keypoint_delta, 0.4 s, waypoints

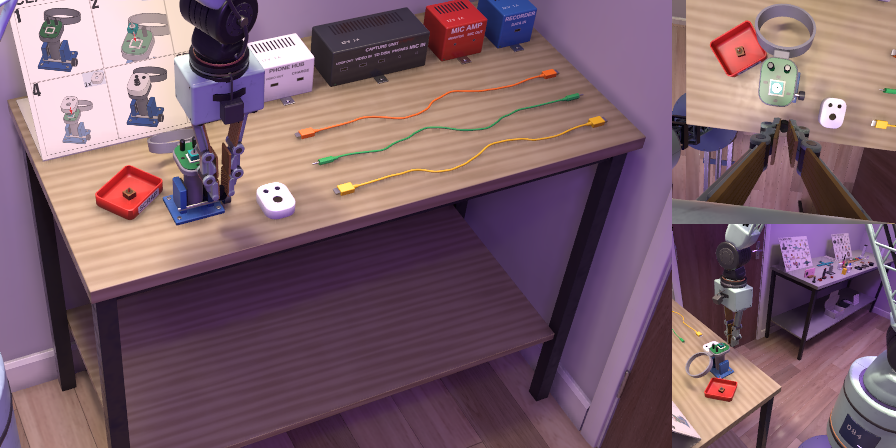R -102 1229 1388, 1 100 1, 90 -1 44, 13. Base. Camera 1342, 5 69 73, 100 -7 0

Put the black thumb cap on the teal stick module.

R481422523511499504487500492 B500500500
